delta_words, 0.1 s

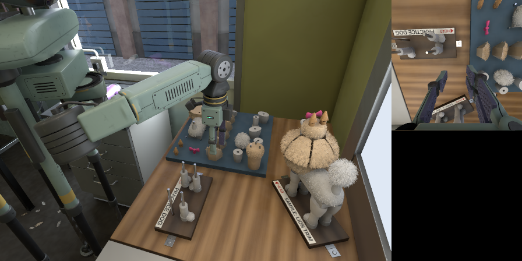R 30 470 591, -1 100 -1, 35 1 94, 41. Base. Camera 631, -4 57 82, 100 7 0

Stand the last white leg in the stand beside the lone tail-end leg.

R right 28 down 7 away 42 cw 1
